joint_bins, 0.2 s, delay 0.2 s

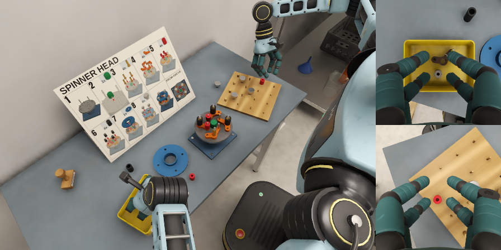R joints 86 76 -98 105 111 -94 -32, 345 -316 90, -42 24 -87, 49 87 0, 23, tips 19 -20 131, 19 20 131, -19 20 131, -19 -20 131. L joints 106 93 -120 136 -126 63 -32, 428 334 95, 49 5 -87, 11 -99 0, 24, tips 18 20 131, 19 -20 131, -19 -20 131, -19 20 131. Torso joints 664. Base. Camera 184 406 739, 36 -44 -82, -82 -57 -5

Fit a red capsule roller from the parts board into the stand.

128 128 128 128 128 128 128 54 128 128 128 128 128 128 128 128 128 128 128 128 128 128 128 128 128 128 128 54 128 128 128 128 128 128 128 128 128 128 128 128 128 128 128 128
